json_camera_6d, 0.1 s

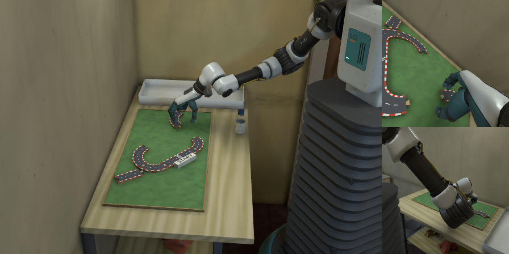R -28 -30 1755, -4 84 53, -100 -5 1, 51, tips 15 14 125, 23 79 125, 7 80 125, -10 40 66, -21 39 59. Base. Camera 1636, 1 -85 -52
{"arm": {"position": [-0.028, -0.030, 1.755], "rotation": [-0.037, 0.533, -0.846, -0.998, -0.054, 0.010], "gripper": 0.051, "thumb": [0.015, 0.014, 0.125], "index": [0.023, 0.079, 0.125], "middle": [0.007, 0.080, 0.125], "ring": [-0.010, 0.040, 0.066], "little": [-0.021, 0.039, 0.059]}, "base": [0.000, 0.000, 0.000]}

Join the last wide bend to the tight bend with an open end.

{"arm": {"position": [-0.052, -0.053, 1.794], "rotation": [-0.046, 0.524, -0.850, -0.998, -0.065, 0.014], "gripper": 0.051, "thumb": [0.015, 0.013, 0.125], "index": [0.023, 0.080, 0.125], "middle": [0.006, 0.079, 0.125], "ring": [-0.010, 0.040, 0.066], "little": [-0.021, 0.039, 0.059]}, "base": [0.000, 0.000, 0.000]}
